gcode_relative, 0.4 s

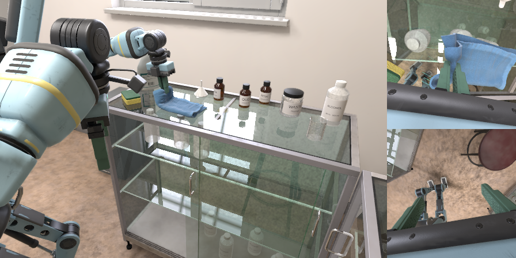R 359 -319 1149, 0 1 -100, 0 -100 -1, 110. L 595 255 1021, 13 -5 -99, 65 -75 12, 7. Camera 406 -809 1453, 25 83 -50, 96 -28 0

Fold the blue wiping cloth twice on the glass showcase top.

T2 G91 G1 X32.9 Y-38.4 Z29.3 A0.1 B0.9 C0.0 S5.9
